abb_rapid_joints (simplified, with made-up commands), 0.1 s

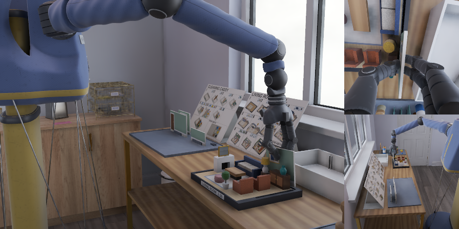R joints 99 57 -124 77 -63 6 98, 819 -651 125, 6 -5 -100, 97 23 5, 0, tips 0 -12 176, 15 11 178, -15 10 178. Torso joints 813. Base. Camera 197 -1858 508, 19 96 -18, 98 -20 -2
MoveAbsJ [99.4,56.9,-123.8,76.7,-63.4,6.4,97.7], v10, fine, tool0;
g_MoveTo 0.0;
Set_thumb [0.0,-11.7,176.1];
Set_index [15.2,11.0,177.7];
Set_middle [-15.2,10.4,177.6];
Set_torso [812.7];
Set_base [0.0,0.0,0.0];

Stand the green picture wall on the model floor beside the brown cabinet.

MoveAbsJ [97.4,57.5,-122.5,75.3,-62.0,7.9,96.3], v80, fine, tool0;
Set_thumb [0.0,7.7,166.2];
Set_index [15.2,-5.0,170.6];
Set_middle [-15.2,-6.2,170.0];
Set_torso [823.5];
Set_base [0.1,0.1,0.0];
